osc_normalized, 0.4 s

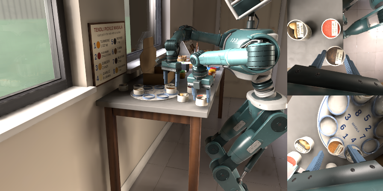R 437 26 72, 0 1 -100, 71 -70 0, 76. L 293 234 49, -13 -23 -97, -87 50 0, 57. Base. Camera 449 1401 431, 10 -95 -30, -99 -10 -3

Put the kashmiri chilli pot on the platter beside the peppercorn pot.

[-0.315, -0.147, 0.185, 0.000, 0.000, 0.000, -0.38, 0.000, 0.001, 0.201, 0.000, 0.000, 0.000, 0.05, 0.000, 0.000, 0.000]
